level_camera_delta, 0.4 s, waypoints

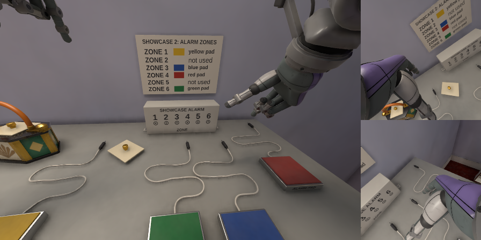R 160 109 280, -54 76 37, 82 38 42, 71, tips 15 -12 123, 15 104 124, 6 43 75, -10 40 66. L -229 -45 238, 0 100 0, 5 0 -100, 71, tips 15 12 123, 15 -104 124, 6 -43 75, -10 -40 66. Base. Head -3 26. Camera 294, 0 45 90, 100 0 0

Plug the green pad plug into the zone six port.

R464539517492509485484t500512501i500488501m500500500r500500500 L500500500500500500501t500500500i500498500m500500500r500500500
